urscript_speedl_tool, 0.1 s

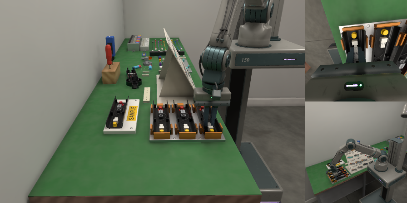R 187 412 753, 0 100 6, -100 0 2, 11. Base. Camera 446, -1 40 91, 100 1 0

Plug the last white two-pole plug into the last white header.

speedl(in_tool([0.011, -0.018, 0.000, 0.08, -0.09, -0.09]), a=5)
rq_move(255)
set_base([0.000, 0.000, 0.00])
